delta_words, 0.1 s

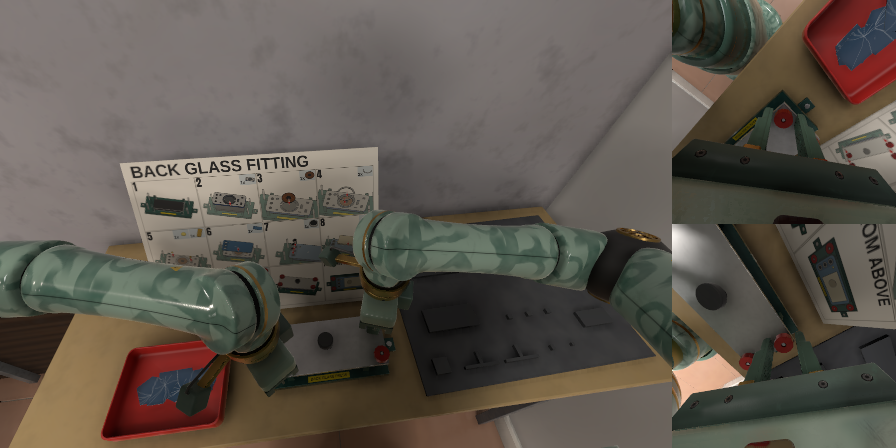R 67 484 210, 0 100 -1, 21 1 98, 31. L -101 483 130, 1 100 -1, -66 1 75, 31. Base. Head -7 49. Camera 547, 0 75 66, 100 0 0

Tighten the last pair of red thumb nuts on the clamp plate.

R right 0 ccw 28 L right 0 ccw 28 tipleft 1 B500500500
